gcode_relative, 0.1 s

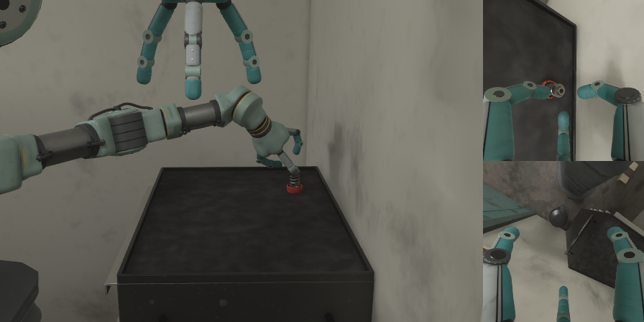R 451 48 385, 0 0 -100, 0 100 0, 142, tips 0 -82 147, 71 41 147, -71 41 147. L 646 732 79, 54 46 -71, 54 46 70, 46, tips 0 31 132, 27 -15 132, -27 -15 133. Camera 492 -645 474, 2 96 -27, 100 -2 0

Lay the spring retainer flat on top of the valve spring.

T2 G91 G1 X-6.8 Y-5.9 Z9.5 A0.0 B0.0 C0.0 S46.3
